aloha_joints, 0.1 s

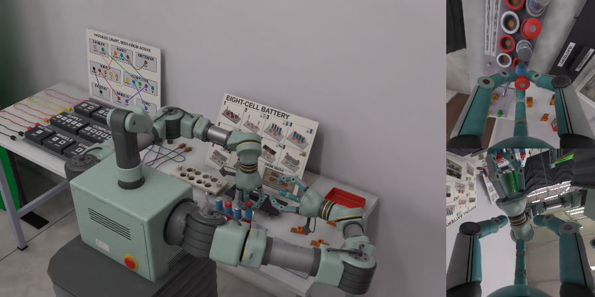R joints 65 67 -81 98 -23 69 11, 448 -190 230, 1 100 0, -71 0 71, 51, tips 0 -33 147, 29 16 146, -29 17 147. L joints 90 4 -95 88 -122 103 97, 470 -58 100, 0 1 -100, 71 70 1, 20, tips 0 20 146, 13 -8 146, -16 -9 146. Torso joints 343. Base. Camera -717 -860 1263, 67 51 -55, 59 -81 -3
[1.570, 0.072, -1.664, 1.538, -2.132, 1.794, 1.689, 0.14, 0.000, 0.020, 0.146, 0.013, -0.008, 0.146, -0.016, -0.009, 0.146, 1.138, 1.167, -1.419, 1.710, -0.399, 1.208, 0.191, 0.36, 0.000, -0.033, 0.147, 0.029, 0.016, 0.146, -0.029, 0.017, 0.147, 0.343, 0.000, 0.000, 0.000]

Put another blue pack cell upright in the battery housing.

[1.561, 0.070, -1.668, 1.536, -2.139, 1.786, 1.695, 0.03, 0.000, 0.005, 0.139, -0.005, 0.003, 0.135, 0.002, 0.001, 0.136, 1.136, 1.165, -1.420, 1.708, -0.399, 1.210, 0.189, 0.36, 0.000, -0.034, 0.147, 0.029, 0.016, 0.146, -0.029, 0.017, 0.147, 0.343, 0.000, 0.000, 0.000]
